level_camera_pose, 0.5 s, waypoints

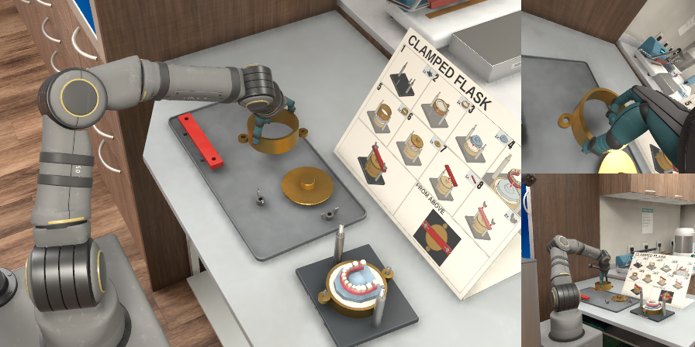R 12 953 1053, -11 99 3, 54 3 84, 57, tips 16 -2 104, 16 27 70, 0 107 101. Base. Camera 1038, 0 72 70, 100 0 0
R503738513489599503554503584057t500500500i500500500m500500500 B500500500

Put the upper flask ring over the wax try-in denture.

R509721500494599509594503533042t499522500m502481506
